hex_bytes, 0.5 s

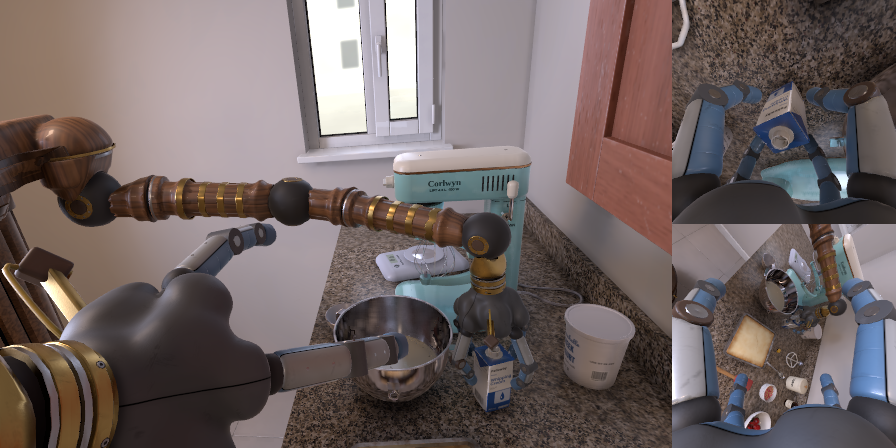R -81 230 266, 28 56 78, 96 -18 -21, 195, tips 0 -110 179, 109 0 179, 0 109 179, -109 0 179. L 257 578 603, 10 100 -2, -89 8 -45, 91, tips 0 56 178, 55 0 179, 0 -55 179, -55 0 179. Camera 1586, -4 38 92, 100 10 0

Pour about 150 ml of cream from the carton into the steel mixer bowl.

80080080080080080000080080080080080080080080080080080080078C8703A787685E7FF87D800800800800800800800800800800800800
